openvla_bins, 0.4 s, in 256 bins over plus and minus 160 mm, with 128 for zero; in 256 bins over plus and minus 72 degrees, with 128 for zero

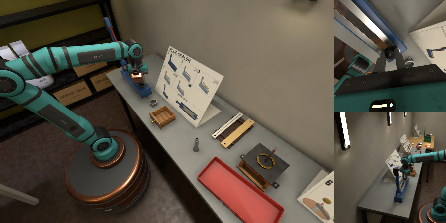R -164 -187 1026, 9 67 74, 99 -11 -2, 24. Base. Camera 710, -9 -67 -74

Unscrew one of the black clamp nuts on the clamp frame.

128 128 128 121 72 67 0 128 128 128
